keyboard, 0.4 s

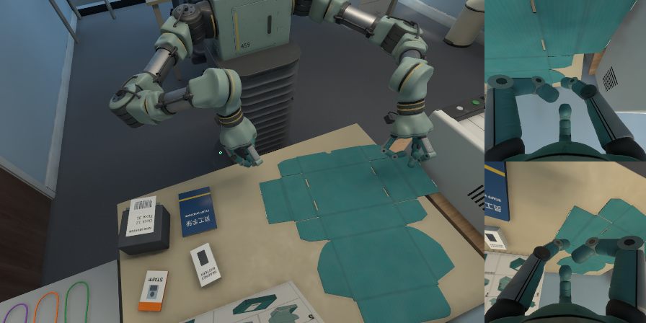R -23 554 394, 20 96 -17, 97 -18 14, 9, tips 0 0 147, 17 9 108, -16 10 108. L 441 591 395, 19 82 -54, 78 20 59, 9, tips 0 0 147, 16 -10 108, -16 -10 108. Base. Camera 704, -6 81 58, 100 7 0

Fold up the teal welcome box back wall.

R> d62 f35 s55 k5 e7 l7 L> d42 f35 s51
